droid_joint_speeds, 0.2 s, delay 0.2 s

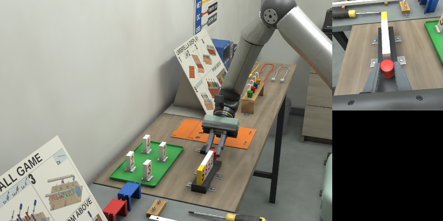R joints 8 43 -16 114 64 74 20, 474 16 56, 0 82 -58, 100 0 0, 23. Torso joints 540. Base. Camera 150 1283 732, 33 -86 -38, -93 -36 0

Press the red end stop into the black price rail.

[-0.01, 0.04, 0.02, 0.01, 0.04, -0.04, -0.03, 0.99, 0.000, 0.000, 0.000, 0.00]
